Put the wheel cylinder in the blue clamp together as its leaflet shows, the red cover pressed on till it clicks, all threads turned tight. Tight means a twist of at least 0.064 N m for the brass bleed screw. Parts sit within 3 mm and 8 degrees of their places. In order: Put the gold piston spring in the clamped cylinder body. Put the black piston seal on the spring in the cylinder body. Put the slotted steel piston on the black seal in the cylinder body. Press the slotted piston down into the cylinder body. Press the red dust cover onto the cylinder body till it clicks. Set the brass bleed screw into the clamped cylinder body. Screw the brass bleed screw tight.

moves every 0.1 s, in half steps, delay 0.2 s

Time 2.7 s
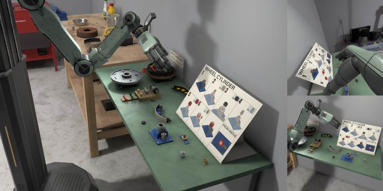C529 R524632578570571499499500400115t519487648i527625649m505626650r484626645e418651593

hold
R500498500
Re506506501
Re510512503
Re516516504
Re520518505
Re522522505
Re523522507
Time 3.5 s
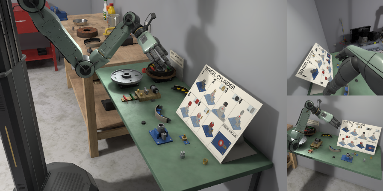C529 R524632578570571499499500400115t519487648i527625649m505626650r484626645e420653594

Re525522507
Re525522507
Re523520507
Re520518505
R500500500e516514504
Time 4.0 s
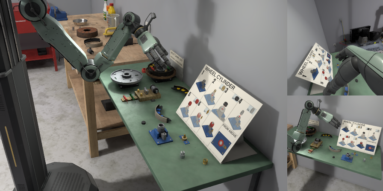C529 R524632578570571499499500400115t519487648i527625649m505626650r484626645e428661596

Re512510504
hold
hold
hold
hold
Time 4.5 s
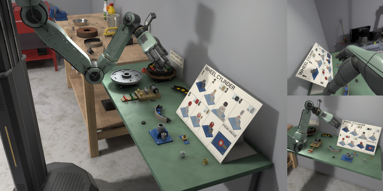C529 R524632578570571499499500400115t519487648i527625649m505626650r484626645e430663596

B502500500
B511500500
B523500500
B531500500
B528500500
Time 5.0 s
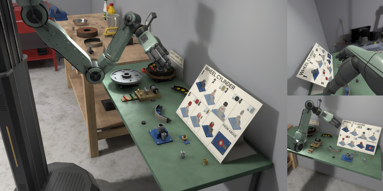C529 R527631578571571499499500400115t519487648i527625649m505626650r484626645e435663596

B517500500
hold
hold
hold
hold
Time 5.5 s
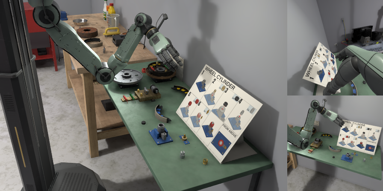C529 R536632578570571499498500400115t519487648i527625649m505626650r484626645e443663596

hold
hold
hold
hold
Ri499500500m500497500
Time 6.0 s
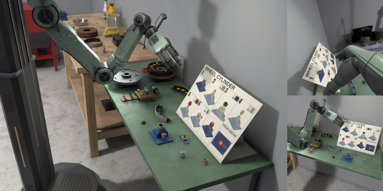C529 R537632578570571499499500400115t519487648i527625649m505626650r484626645e443663596

Ri497500500m500477497r500485501
Ri495500500m501444479r500454492
Ri494500499m502434451r502428461
Rm502453446r503440441
Ri497502499m502482462r503470448
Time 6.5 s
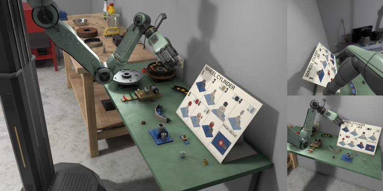C529 R537632578570571499499500400098t519487648i523624649m506584639r484594643e443663596

hold
Rm500499495r500498491
Rt500501500i500499500m500500498r500500494
R503502494496496503500t500504501i500494501m500500499
R510506487487492508500t500507501i500491501
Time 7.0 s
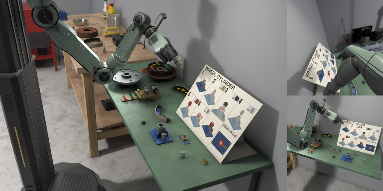C529 R537632578570571499499500400082t520487648i520624649m508552590r486547582e443663596

R517510480480490514500t500509501i500490501
R519512476478488517500t500511500i500490500
R519514474476486517500t500511500i500490500
R517514474474484517500t500511500i500490500
R518514472474484517500t500511500i500490500
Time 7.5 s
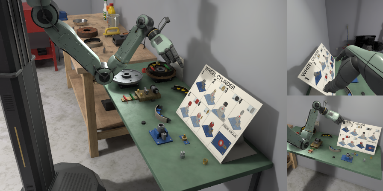C529 R540635573562578493508485402063t520499649i520610650m508553590r487548580e444663594

R518514472474486517500t500511500i500489500
R518516472476486517500t500511500i500489500
R518516472478484517500t500510500i500489500
R520518468482478516500t500510500i500489500
R521522462486474514500t500509500i500495500
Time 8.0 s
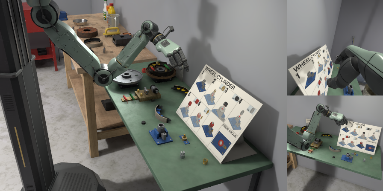C529 R545640564549585481529463412036t520517649i520592650m508553590r487548580e443663590

R520524456490472515500t500508500i500495500
R520524456490470515500t500504499i500493499m500500499
R519524458490470515500t500498500i499500500m500499500
R519526458490472515500t500501500i500499500m500500501
R520526456490472515500t500508499i501492499m500500499r500500499
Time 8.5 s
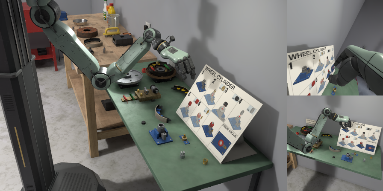C529 R550646554541589482554460426021t520527648i520583650m508552589r487548580e443665583

R520526456492470515500t499500500i500501500m500501500r500501500
R520526456492470513500t500501500i500501500
R518526456490470515500m500500501r500500501
R518528456490472515500
R518528456490472515500
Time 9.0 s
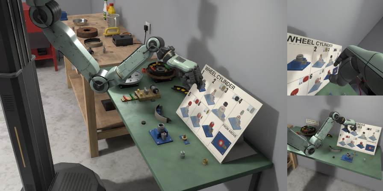C529 R555653542532593484577464448021t519528648i520583650m508553589r487549579e443664573

R518528458490472515500
R515528460488474515500
R515526462484476516500
R515526464480478516500
R513526465480478516500
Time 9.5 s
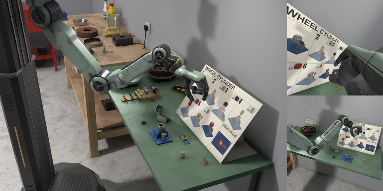C529 R560662529520596478594475476020t520529648i520583650m508552590r487548580e447659563

R513528465480478518500
R513528463480478518500
R511528465480480516500
R508524471484482512500
R507518479489486511500
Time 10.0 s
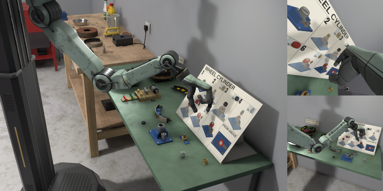C529 R563670519511592463599488500020t520529648i520583650m508552590r487548580e452654559

R504510486491492505500
hold
R500500500500500500500
hold
hold
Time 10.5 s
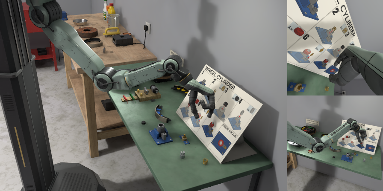C529 R564672515509590458599493508020t520529648i520583650m508552590r487548580e453653557

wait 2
R499510478501498496500
R498520451503498494500
R495532431505498493500
R494538423505498491500
R494544421
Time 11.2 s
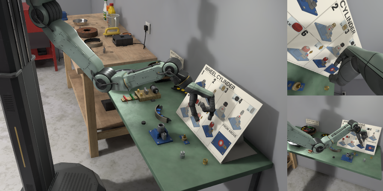C529 R564675509512591460599491508020t520529648i520583650m508552590r487548580e451653553

R494546423498500502500
R495546427495502505500
R494544435495502505500
R495536447497502506500
R497528461497502506500
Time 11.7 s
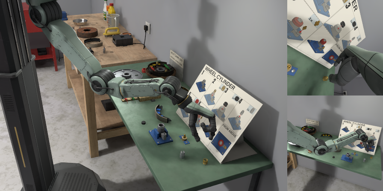C529 R562687489513591460599490508020t520529648i520583650m508552590r487548580e450650545

R499514480
hold
hold
R500498502
hold
